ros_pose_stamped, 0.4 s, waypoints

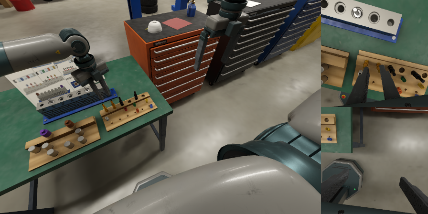R 454 -397 287, 0 0 -100, 0 -100 0, 128. L 608 74 131, 0 0 -100, 50 -87 0, 26. Base. Camera 123 -30 582, 55 -23 -80, -39 -92 0
right_pose: {position: {x: 0.4538, y: -0.3974, z: 0.2870}, orientation: {x: -1.000, y: 0.000, z: 0.001, w: 0.001}}
right_gripper: {position: 0.1280}
left_pose: {position: {x: 0.6084, y: 0.0740, z: 0.1311}, orientation: {x: -0.966, y: -0.258, z: -0.002, w: 0.001}}
left_gripper: {position: 0.0265}
base: {forward: 0.0000, left: 0.0000, turn_left: 0.000}

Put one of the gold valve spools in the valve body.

right_pose: {position: {x: 0.4538, y: -0.3972, z: 0.2870}, orientation: {x: -1.000, y: 0.000, z: 0.001, w: 0.001}}
left_pose: {position: {x: 0.6004, y: 0.0534, z: 0.1217}, orientation: {x: -0.966, y: -0.258, z: -0.001, w: -0.002}}
base: {forward: 0.0000, left: -0.0001, turn_left: 0.000}
